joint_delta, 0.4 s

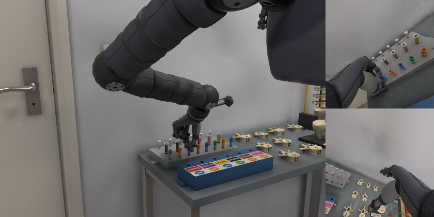R joints 92 50 -63 113 69 -97 57, 530 -205 438, 0 0 -100, 100 0 0, 96, tips 15 -12 123, 21 106 124, 4 106 125, -13 107 122, -28 104 102. L joints 57 30 -95 98 15 -74 96, 532 99 35, 6 1 -100, -98 -17 -6, 9, tips 15 -29 124, 15 -64 126, 6 -44 74, -10 -40 66, -22 -39 60. Torso joints 749. Camera -328 466 367, 93 -30 -21, -31 -95 -2

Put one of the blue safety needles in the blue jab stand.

L497499499495496504501491t500493500i501510500m500500500r500500499l500500500
